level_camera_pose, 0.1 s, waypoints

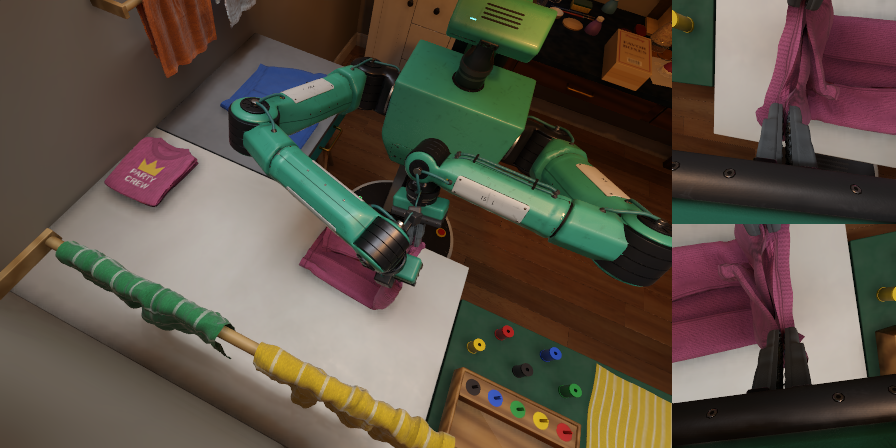R 198 701 274, 37 92 11, 84 -28 -46, 3. L 248 702 364, 11 92 -37, -84 28 47, 4. Base. Camera 1664, 8 87 49, 100 -9 0
R550675319537592511584472454003 L562676341511592463416528547004 B500500500

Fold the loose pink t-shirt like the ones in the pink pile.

R543677322537592510584471454005 L556677345515590460418534546005 B501500500
